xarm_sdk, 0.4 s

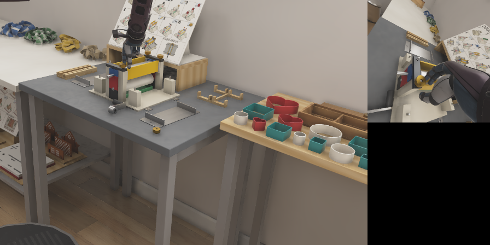R 467 -8 974, 0 0 -100, 32 95 0, 26, tips 13 21 104, 21 61 106, 6 59 105, -8 34 55, -18 32 49. Base. Camera -286 -1295 1415, 57 71 -40, 80 -60 8
arm.set_servo_cartesian([466.5, -8.2, 974.4, -179.8, 0.0, 161.3])
arm.set_gripper_position(277)
arm.move_thumb(13.2, 21.3, 104.3)
arm.move_index(21.4, 61.3, 105.5)
arm.move_middle(5.8, 59.0, 105.4)
arm.move_ring(-8.0, 34.2, 55.1)
arm.move_little(-18.1, 32.4, 49.5)
base.move(0.0, 0.0, 0.0)

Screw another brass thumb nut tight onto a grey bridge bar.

arm.set_servo_cartesian([449.9, 3.1, 971.6, -179.7, -0.3, 160.8])
arm.set_gripper_position(244)
arm.move_thumb(12.9, 21.1, 104.3)
arm.move_index(20.2, 57.0, 105.2)
arm.move_middle(4.8, 57.4, 104.8)
arm.move_ring(-8.0, 34.2, 55.2)
arm.move_little(-17.6, 32.4, 49.0)
base.move(0.9, -0.4, 0.0)
